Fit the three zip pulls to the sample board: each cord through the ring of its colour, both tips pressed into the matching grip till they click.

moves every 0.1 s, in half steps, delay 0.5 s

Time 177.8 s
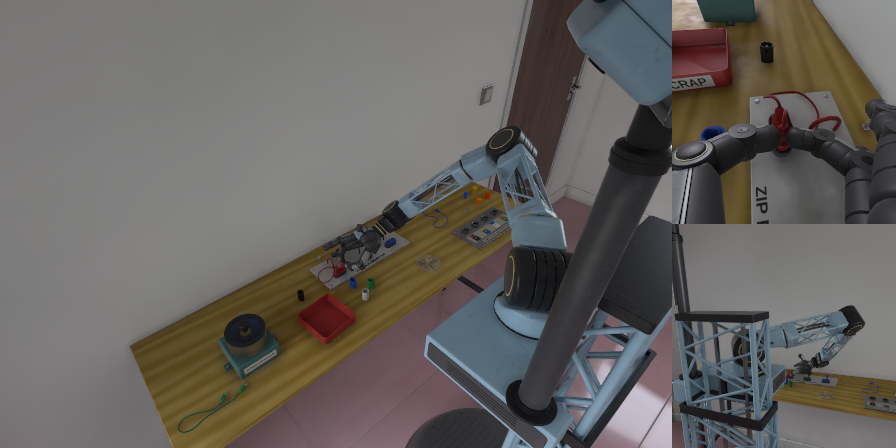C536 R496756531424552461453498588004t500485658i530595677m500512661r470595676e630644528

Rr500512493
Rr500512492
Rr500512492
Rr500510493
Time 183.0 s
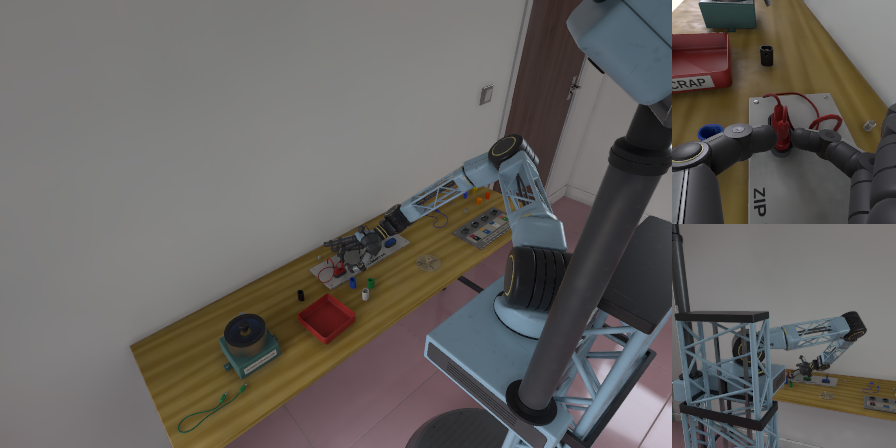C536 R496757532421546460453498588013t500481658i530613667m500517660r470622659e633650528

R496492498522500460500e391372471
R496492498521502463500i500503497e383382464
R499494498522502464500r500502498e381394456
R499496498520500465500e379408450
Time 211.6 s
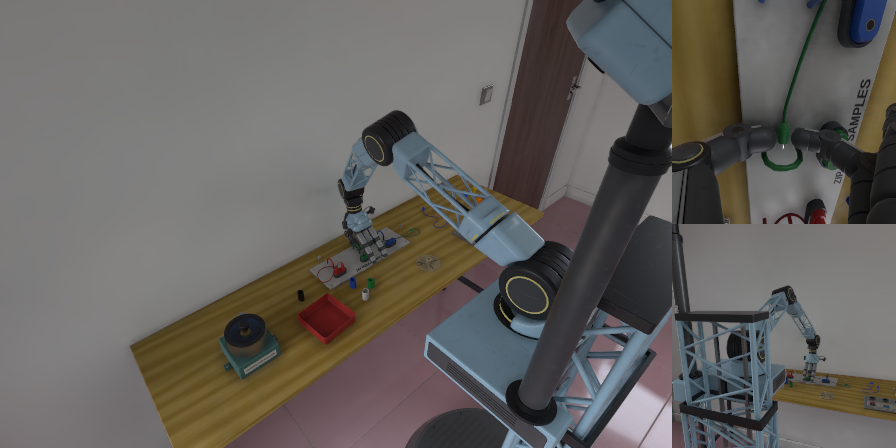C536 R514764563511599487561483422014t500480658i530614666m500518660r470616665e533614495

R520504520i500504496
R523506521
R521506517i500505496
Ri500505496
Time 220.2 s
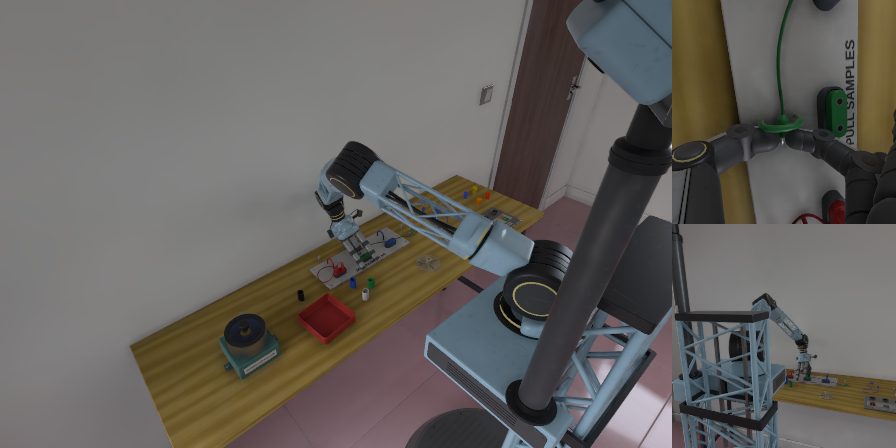C536 R507764558531595495549479415005t500483658i530615664m500511660r470613667e508626474

R480500494498490501500e483510478
R478500493500488500500i500497502m500493497r500496502e483508478
R481500493500490500500t500503498i500499500m500495498r500497502e483510478
R488500496500494500500t500502499i500503498m500497499r500499500e489508486
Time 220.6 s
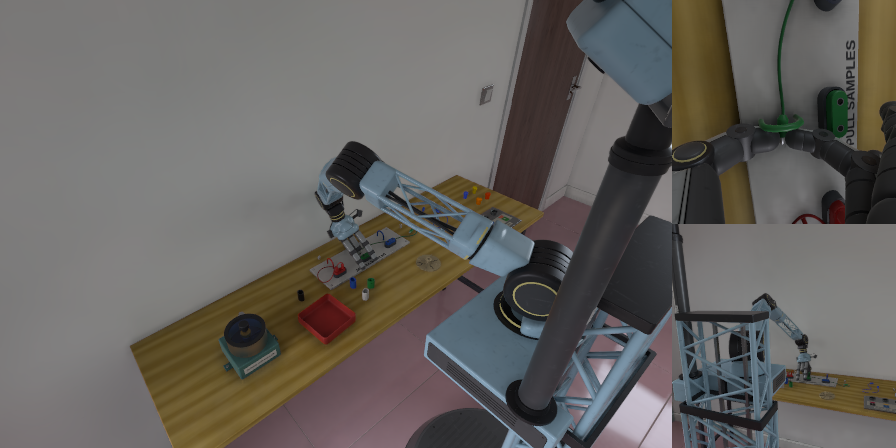C536 R507764558531595495550479416005t500483658i530606671m500511660r470608670e508626474

Ri500505497r500502498
R500500500i500505497r500504497
Ri500504497r500505497
hold
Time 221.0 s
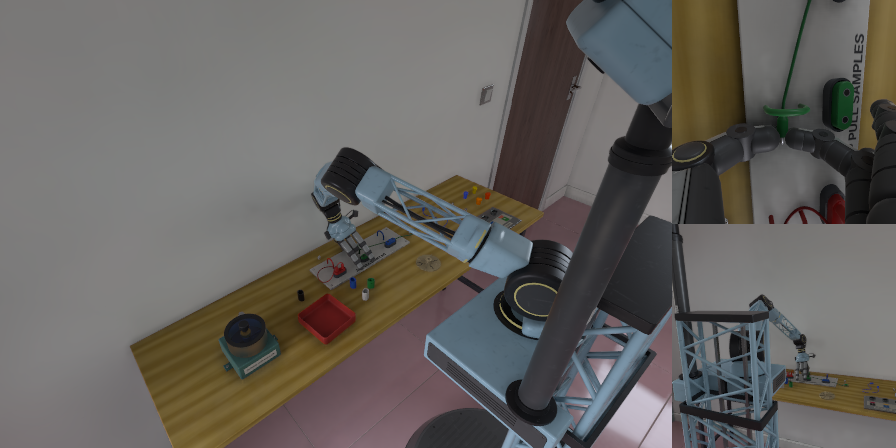C536 R503764556531595497556479420005t500484658i530600675m500511660r470601674e505628470

Rt500501499i500501500m500499499r500500501
Rt500499500i500499501m500501500r500497501
Ri500498502
Rm500501500
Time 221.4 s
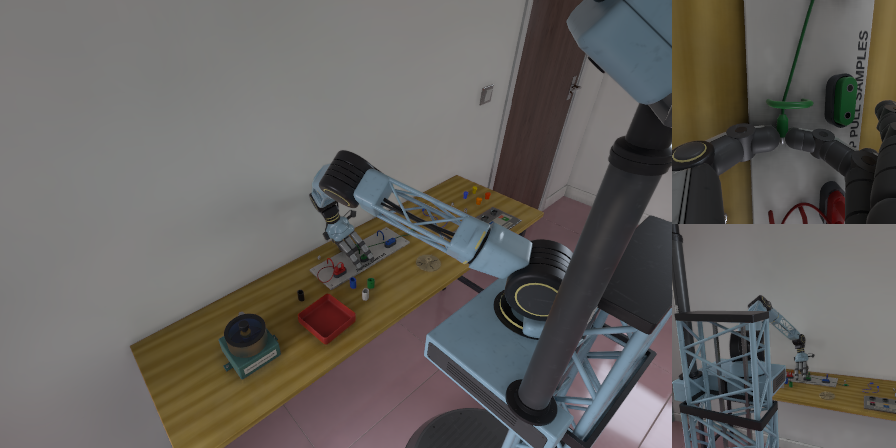C536 R502764556531595498557479421005t500483658i530604672m500511660r470603672e503629468

Rt500498500m500502500
Rt500497500m500503500
Rt500496500m500504500
Rt500496500
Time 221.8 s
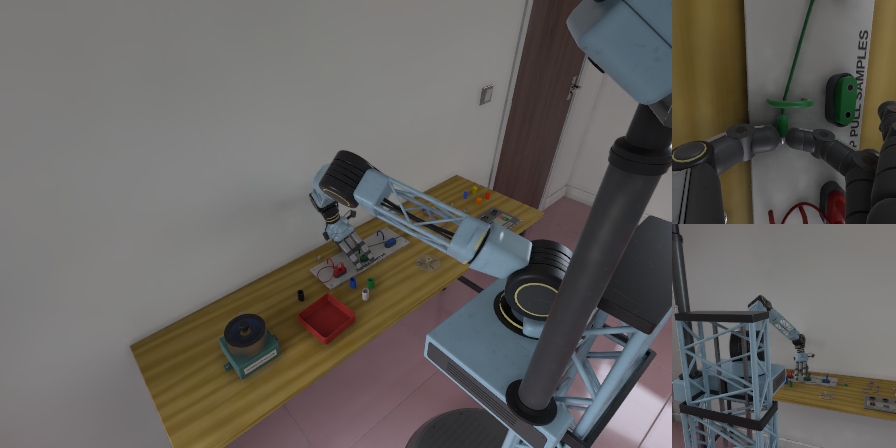C536 R502764556531595498557479421005t500483658i530605672m500512660r470603673e503629468

Rt500496500
hold
Rt500497501
hold
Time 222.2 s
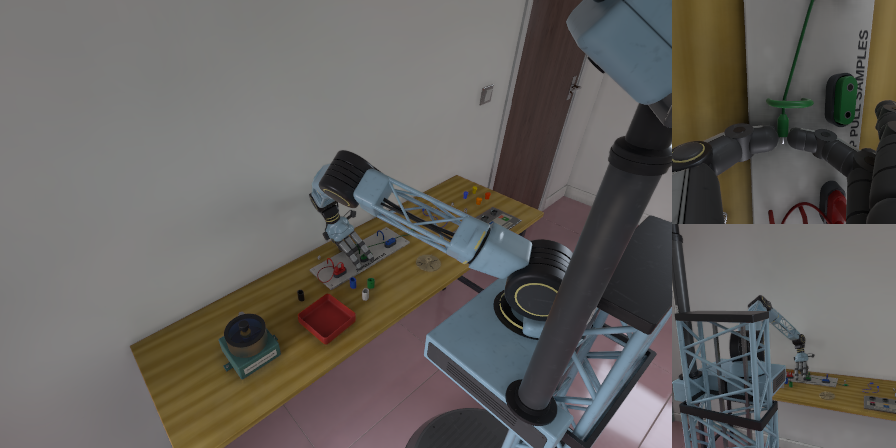C536 R502764556531595498557479421009t500481658i530604673m500514660r470601672e503629468

R501500502499500503500
R501500502495500508500
R507502503484504523500t500499501e533484543
R510502505470510541500e556484571
R514504510463514553500e569498591
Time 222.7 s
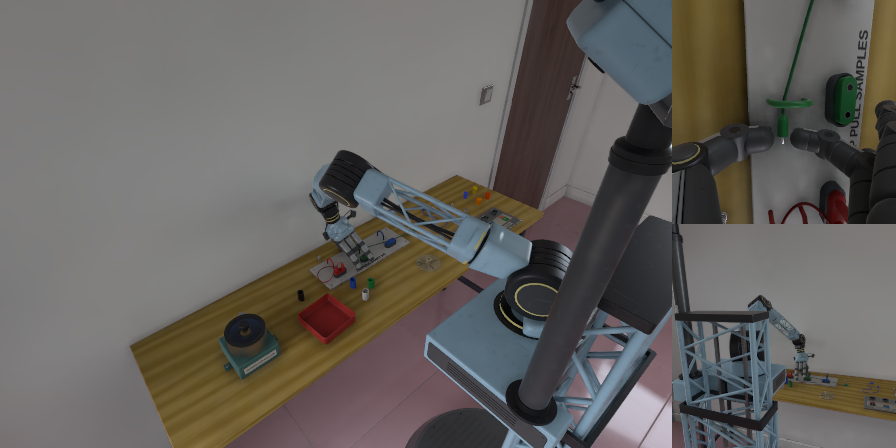C536 R502764556531595498557479420015t500478657i530604673m500516660r470601672e503629468

R512504511459514558500e575516597
R511506510461514554500e577528598
R510506508464512547500t500499502e583532594
R509506506475508531500e566524569
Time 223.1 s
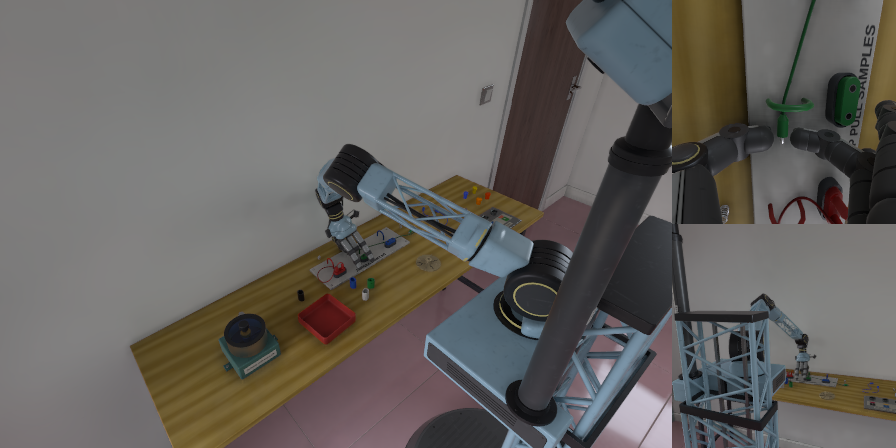C536 R502764556520597490558479421016t500477657i530604673m500516660r470601672e506627472

Re530516531
Rt500497503
R498506497498500501500t500497504
hold
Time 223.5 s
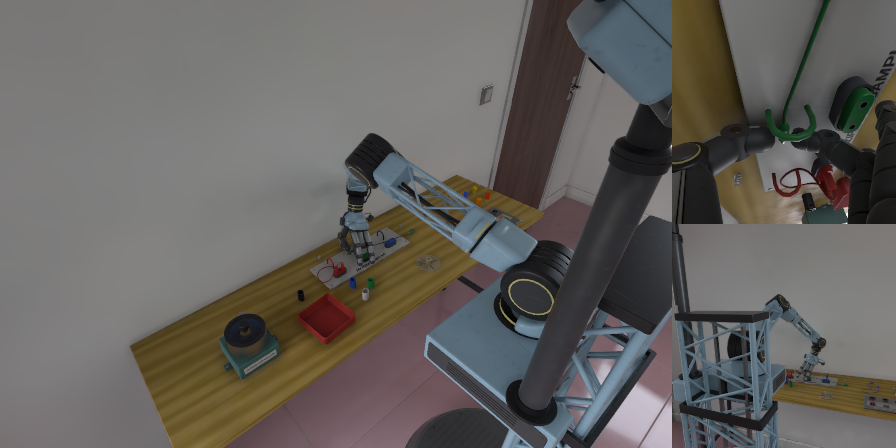C536 R503764557482591463558480421014t500479656i530604673m500516660r470601672e521628490

Rt500498503i500512492m500499500r500516491
Rt500502502i500521484m500496500r500523484
R499506498t500504501m500495500r500520486
R498504497t500504501m500495500
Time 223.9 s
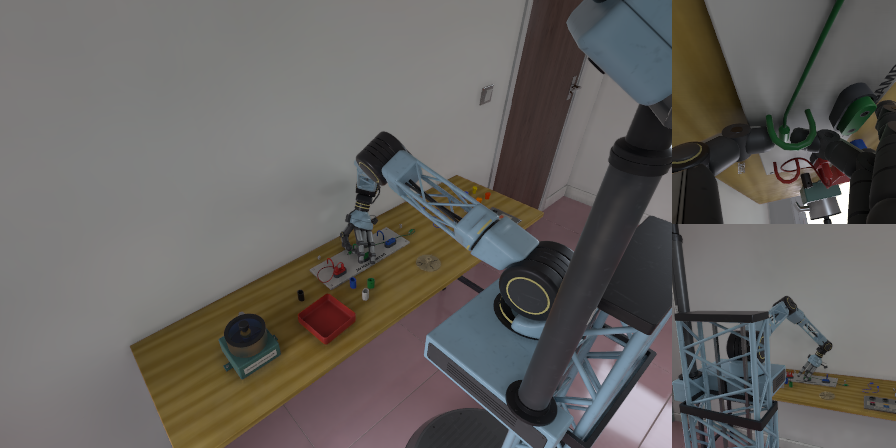C536 R504764558472586457558480421013t500480656i530604673m500516660r470601672e528631499

R500504496t500504501m500495500
R501504497t500503501m500501500
Rt500500499i500499501m500497498
Ri500495505m500496497r500497503
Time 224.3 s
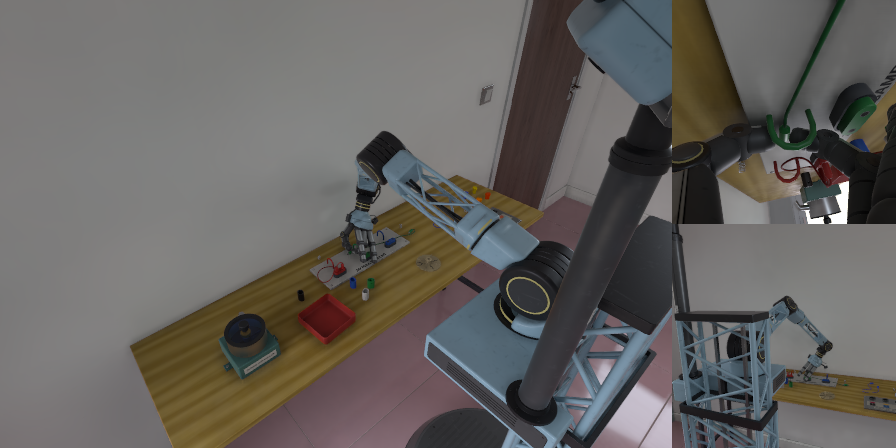C536 R504763558472586457558480421010t500481657i530617664m500515660r470619662e529631499

Rt500500499i500493506m500494497r500495504
R499500498i500492506m500495498r500494505
R496494498i500496503r500495504
R491486494i500495504r500494505
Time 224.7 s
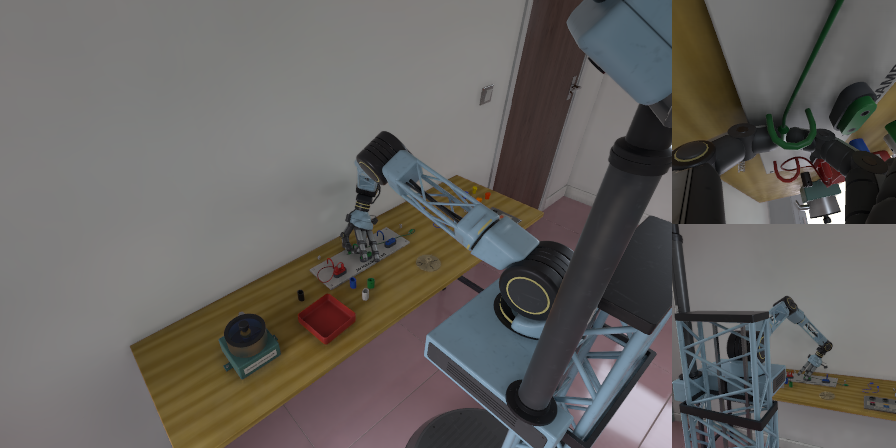C536 R504763558472586457558480421005t500485658i530624657m500513661r470624657e529631499

R489478490i500495504
R489478490
R491482494i500498501r500500499
R495490496
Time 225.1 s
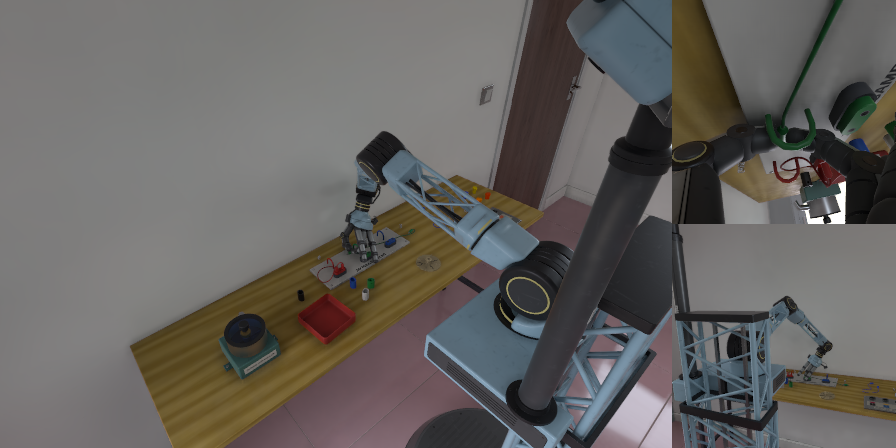C536 R504763558472586457558479421005t500484657i530617664m500512660r470619662e529631499

R499496498i500499500r500501499
Rr500496502
hold
hold
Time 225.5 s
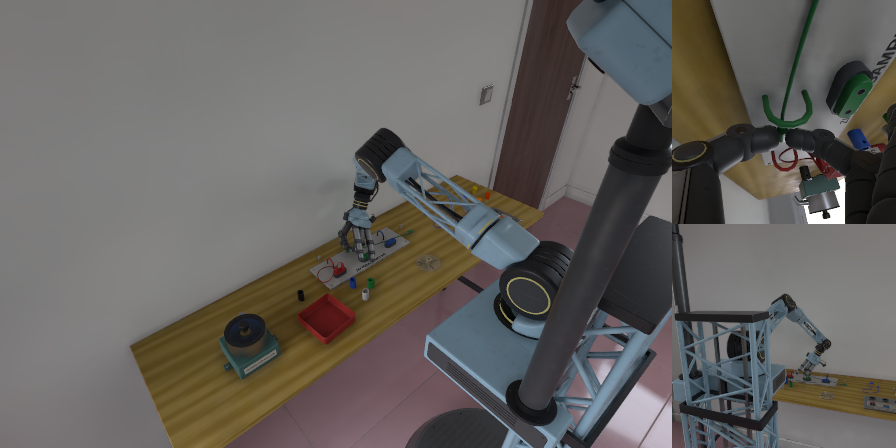C536 R502759556472586457558479421005t500483658i530612667m500511660r470614666e528628497

R496486491509488499500
R491468482518472498500t500504498i500499501m500494497r500499501
R483446470529452498500t500506497i500495503m500491495r500497503
R480438465537436498500t500508496i500493505m500487493r500495503
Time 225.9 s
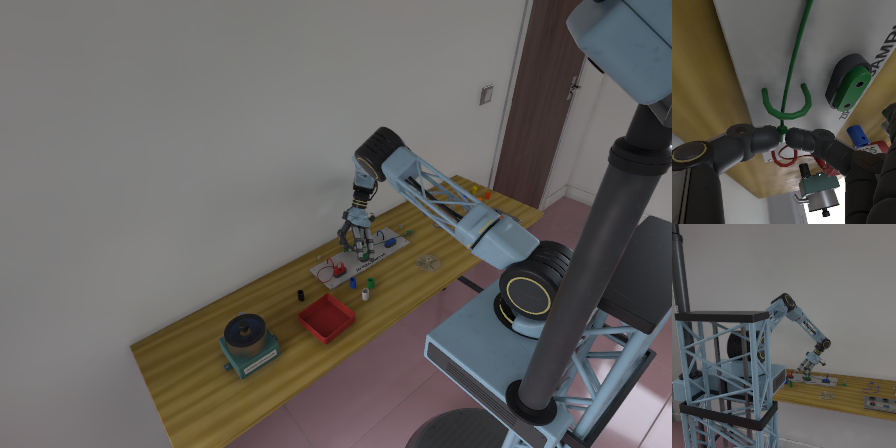C536 R501758556472586457558479421005t500483658i530611667m500511660r470613666e527627496

R476444463537422505500t500509495i500492505m500485492r500492505
R477460465531412511500t500510494i500492505m500483490r500492505e484436434
R480476473523408516500t500512493m500481488r500492504e499450458
R479484475519410519500t500513492i500495502m500480487r500493503
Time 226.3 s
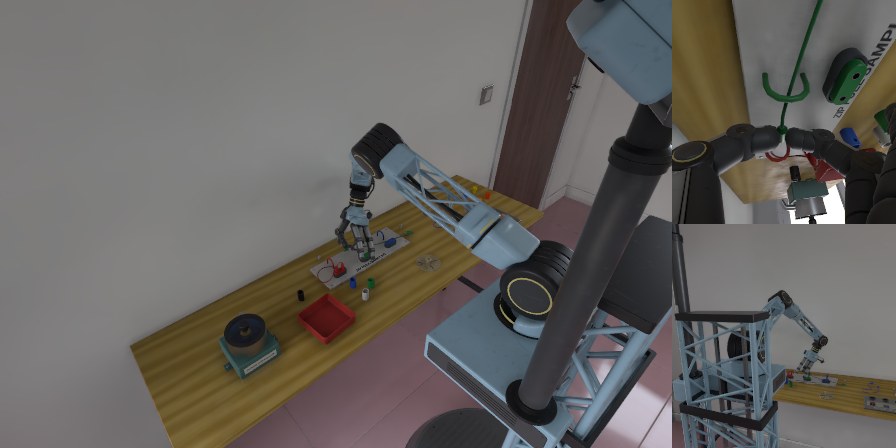C536 R500754553478589461568486428005t500483658i530610668m500511660r470610668e525622492

R480486477517410520500
R481486474516406518500t500514492i500497501m500479487r500497501
R479486475518404517500i500497501m500479486r500498501
R478488474517404515500
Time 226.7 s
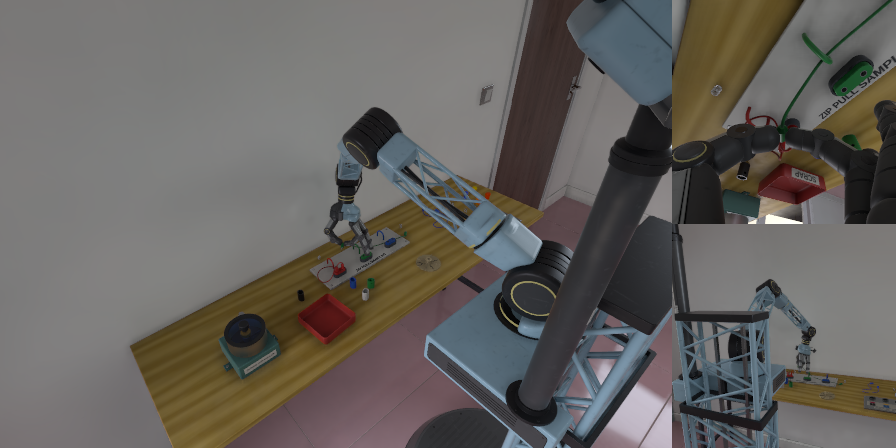C536 R496744546490597476597504478004t500484658i530601673m500511661r470602673e520606476

R479486475519404514500
R479486475518402512500
R480486473518400510500
R478488474518400510500e522470490
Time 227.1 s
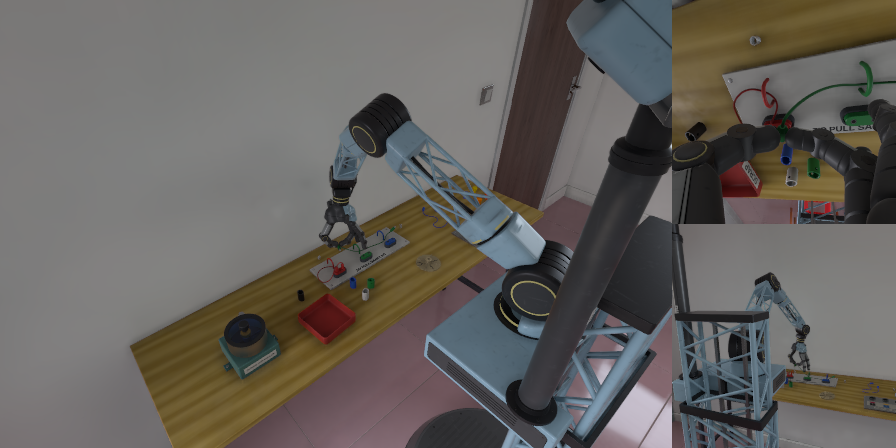C536 R492742541491598483587516547004t500484658i530597675m500511661r470596675e524596473

R480488477516414506500
R486490483512434504500
R491494489507458503500m500477486
R497498495
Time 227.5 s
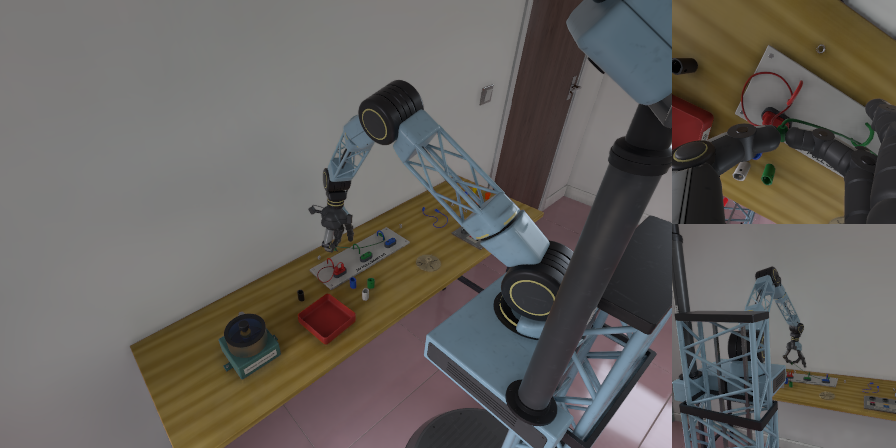C536 R487739536491599491531512594004t500484658i530595676m500511661r470595676e529588471

R499500498500498500500
Rt500512493i500499501m500480487
R500500500500500500500t500509495i500497501m500486491r500498501
Rt500507496i500498501m500488493
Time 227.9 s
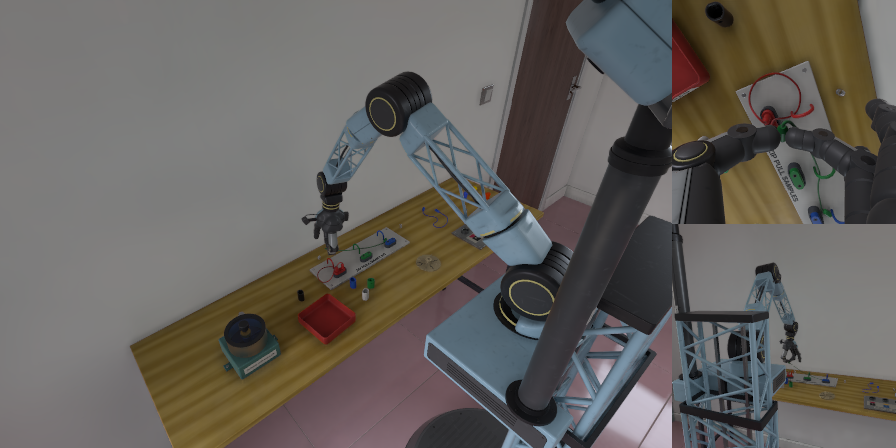C536 R483736531490599497473501596004t500484658i530595676m500511661r470595676e534583469

Rr500499501
Ri500501500
Rr500501500
R505502504499500503500
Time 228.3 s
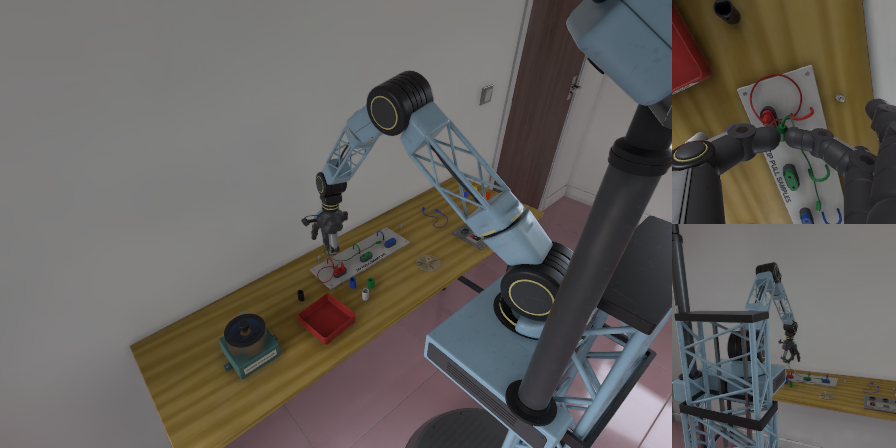C536 R483736531490599497470500595004t500484659i530595676m500511662r470595676e534582470

R517506508496500512500
R530510514493500522500
R540512517490500528500t500508495i500501499m500487492r500500499e583494570
R541512519489500531500t500510494m500485490e585500569
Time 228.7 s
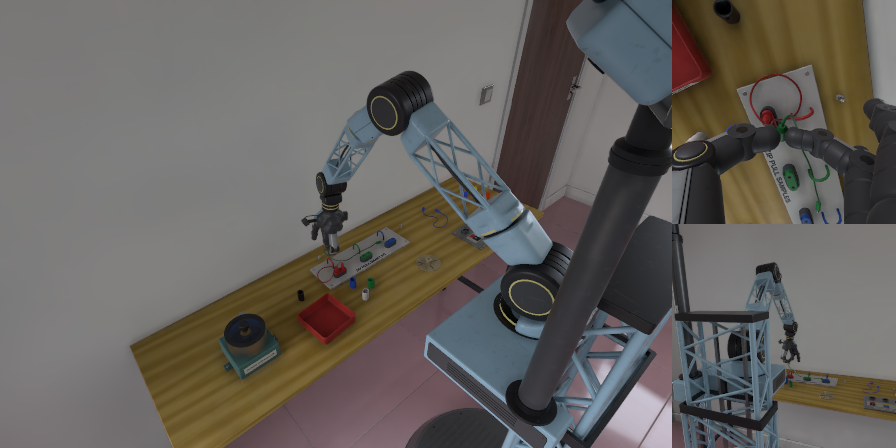C536 R483736531490599497469500595004t500484659i530593677m500511662r470594677e534582470

R540514517489500531500t500511493m500483488e586508570
R542514518490502533500t500512493m500481487r500501500e591514570
R544514519488502534500t500513492m500479486e592522572
R544512519487500535500t500514491m500478485e590530568
